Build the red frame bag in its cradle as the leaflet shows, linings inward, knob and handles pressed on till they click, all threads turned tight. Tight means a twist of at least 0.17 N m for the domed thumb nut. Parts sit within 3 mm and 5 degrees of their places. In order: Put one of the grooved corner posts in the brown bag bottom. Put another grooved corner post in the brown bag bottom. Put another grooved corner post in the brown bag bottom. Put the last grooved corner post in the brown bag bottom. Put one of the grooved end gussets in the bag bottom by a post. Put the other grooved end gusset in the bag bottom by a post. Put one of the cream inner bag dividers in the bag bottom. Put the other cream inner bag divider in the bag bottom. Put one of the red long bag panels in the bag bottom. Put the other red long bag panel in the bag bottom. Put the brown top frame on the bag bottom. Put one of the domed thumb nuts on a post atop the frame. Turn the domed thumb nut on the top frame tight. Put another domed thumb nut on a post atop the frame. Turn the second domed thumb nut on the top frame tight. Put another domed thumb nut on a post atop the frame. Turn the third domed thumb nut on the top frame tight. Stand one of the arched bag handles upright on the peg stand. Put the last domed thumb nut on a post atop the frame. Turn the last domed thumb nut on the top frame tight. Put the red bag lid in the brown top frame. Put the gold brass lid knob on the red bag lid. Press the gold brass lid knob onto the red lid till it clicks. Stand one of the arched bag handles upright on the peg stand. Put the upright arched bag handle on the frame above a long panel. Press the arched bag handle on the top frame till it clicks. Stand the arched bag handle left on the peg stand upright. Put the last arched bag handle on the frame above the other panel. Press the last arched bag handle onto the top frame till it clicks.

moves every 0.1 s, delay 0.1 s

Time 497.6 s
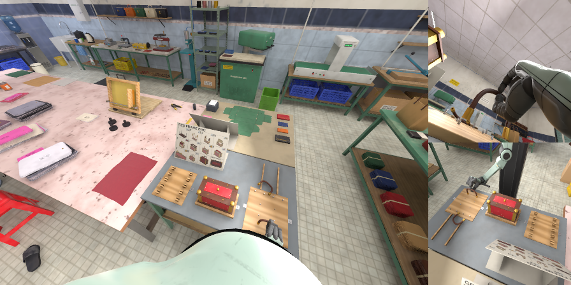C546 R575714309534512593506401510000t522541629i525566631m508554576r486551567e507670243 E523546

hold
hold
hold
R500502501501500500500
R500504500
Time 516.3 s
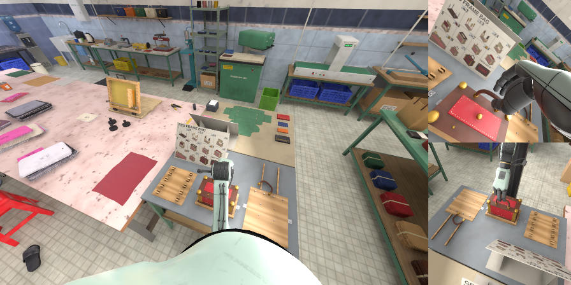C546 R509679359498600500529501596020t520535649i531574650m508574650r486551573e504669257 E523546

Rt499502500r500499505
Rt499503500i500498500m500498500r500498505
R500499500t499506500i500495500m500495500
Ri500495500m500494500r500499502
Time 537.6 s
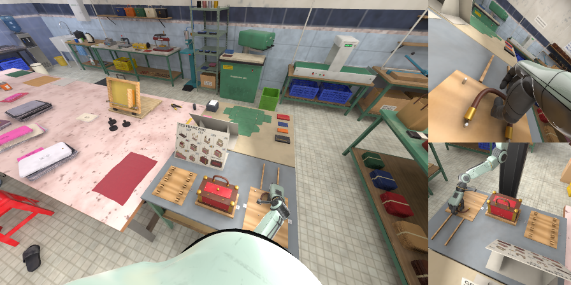C546 R592732354506598517541482589013t522533629i523579631m508552589r487549580e520668258 E523546

R501500501485498505500
R501499501485498506500
R500499502484498506500
R500500502484499506500
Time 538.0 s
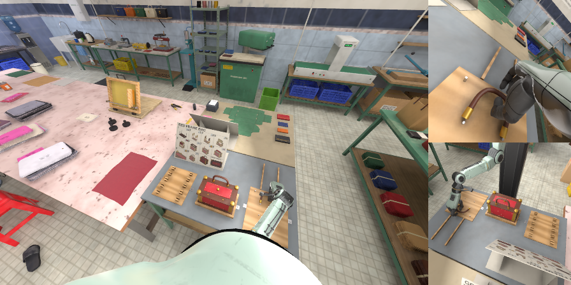C546 R592732354498600495539505592013t522533629i523579631m508552589r487549580e528664267 E523546

R501500502485499505500
R500500502486498505500
R500500501487498505500
R500500501488499504500
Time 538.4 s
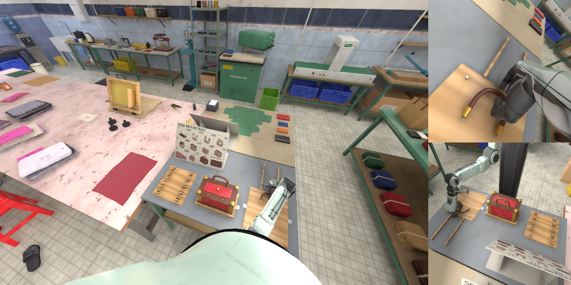C546 R592733353490596473536529589013t522533629i523579631m508552589r487549580e535658278 E523546

R500499501490499503500
R500499501495499502500
hold
R500500499500500500500
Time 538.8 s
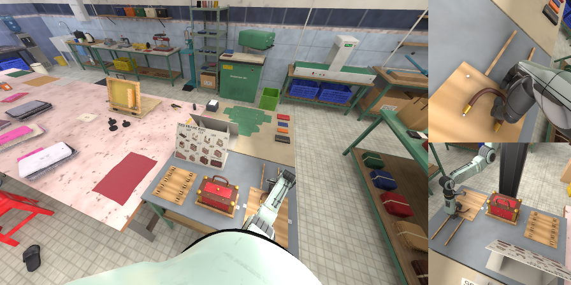C546 R592732353486591462533541585013t522533629i523579631m508552589r487549580e539655283 E523546

hold
R500500500
hold
hold
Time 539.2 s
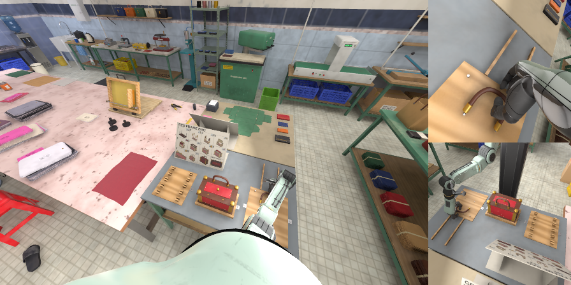C546 R592732353486591462533541585013t522533629i523579631m508552589r487549580e539655283 E523546

hold
Rt500503500i501496500
Rt500505500i501495500
Ri501495500
Ri500495500
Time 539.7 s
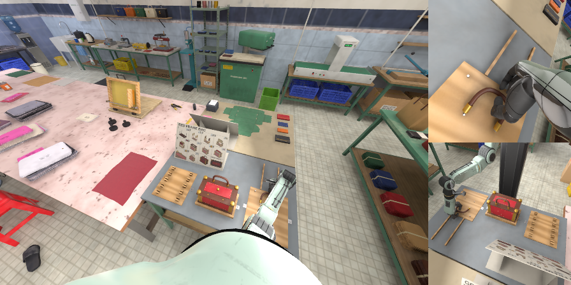C546 R592732353486591462533540585008t522537629i524576631m508552589r487549580e539655283 E523546

Ri500495500
Rt500501500i500495500
Rt500502500i501495500
Rt500503500i501495500
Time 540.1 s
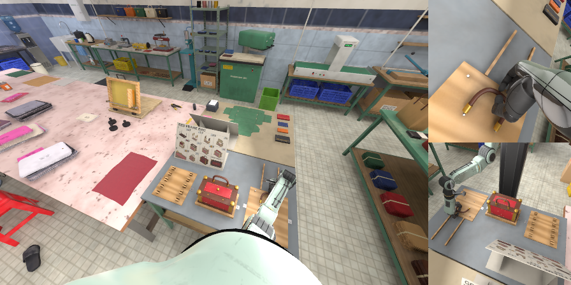C546 R592732353486591462533540585003t522539629i524570631m508552589r487549580e539655283 E523546

Rt500504500i501495500
Rt500500499i500499500
Rt500502498i500498498m500500499r500500499
Rt501504498i501496497m500500496r500500496
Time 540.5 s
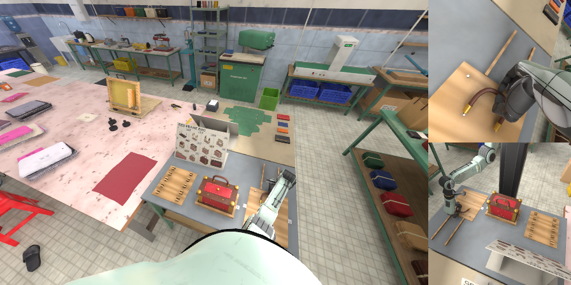C546 R592732353486591462533540585001t522540629i525567631m508552589r487549580e539655283 E523546

hold
Rt501505499i501496498m500500496r500500496
Ri500496498m500500496r500500497
Ri500495498m500500496r500500497
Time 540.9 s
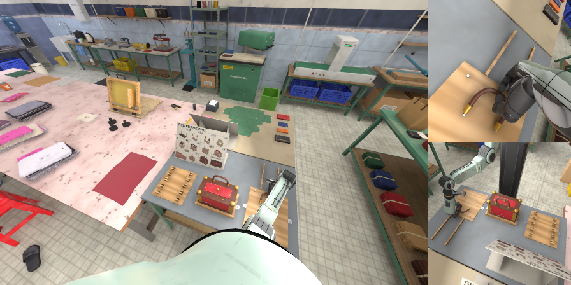C546 R592732353486591462533541585000t523541628i525566630m508553584r487549575e539655283 E523546

Rt500504498m500500496r500500497
R500498500502500499500m500500496r500501497
R500495500506500498500
R500493499509500497500m500500497r500501497
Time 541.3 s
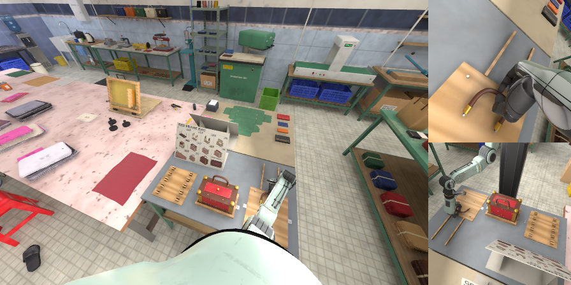C546 R592731353488593466534536587000t522541628i525566631m508553579r487549571e537656280 E523546

R499492498510500496500
R499492498511500496500m500501498r500501497
R499492498512500496500
R499492498514500495500
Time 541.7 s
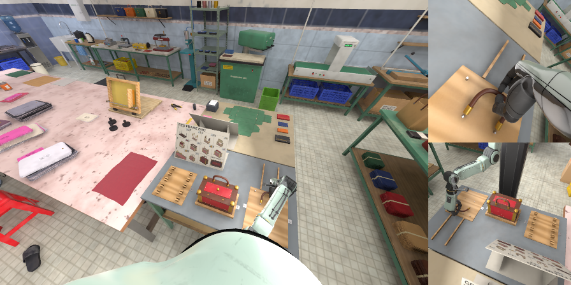C546 R592728353494598482536519592000t522541629i525566631m508553577r487550568e531662271 E523546

R499492497515500495500
R498492496515500495500
R498492495515500494500
R498492494516500494500
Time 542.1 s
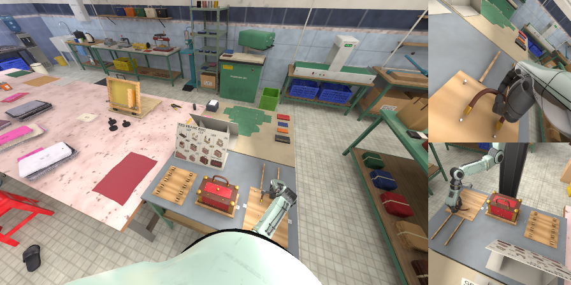C546 R592724353503600505536494593000t522541629i525566631m508554577r487551568e522667260 E523546

R498493494516500494500
R497494494516500494500
R497494493517500494500
R497495493517500494500
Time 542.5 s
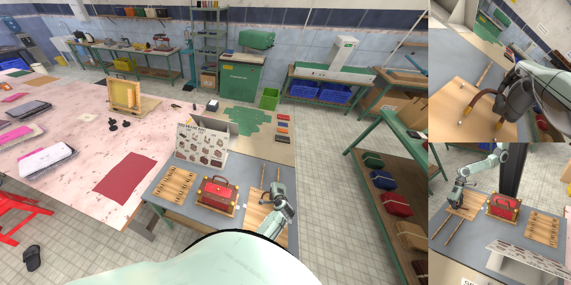C546 R591721351512595529534468589000t522541629i525566631m508554577r487551568e513670250 E523546

R497496493517500494500
R497497493515500495500
R498498493514500495500
R498499494513500495500
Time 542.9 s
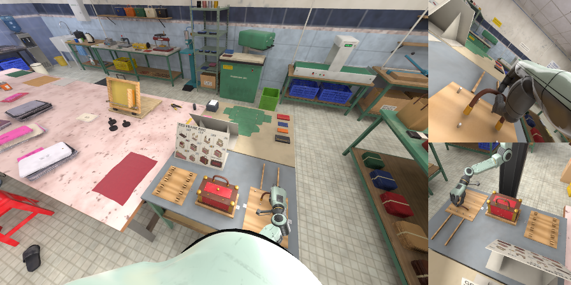C546 R590718349520584550530446578000t522541629i525566631m508554577r487551568e506670244 E523546

R498500494512500496500
R498501494511500496500
R498501494511500496500
R498500494512500496500
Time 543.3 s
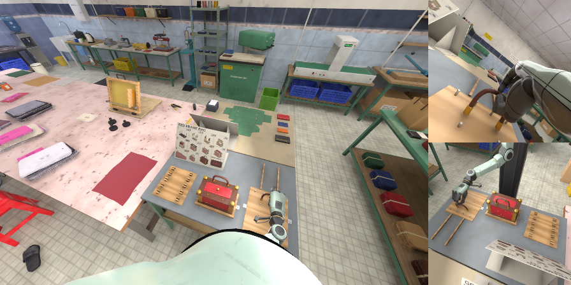C546 R589718347525573564526431568000t522541629i525566631m508554577r487551568e504670242 E523546

R498500495511500496500
R498501495510500496500
R499501497506500498500
hold
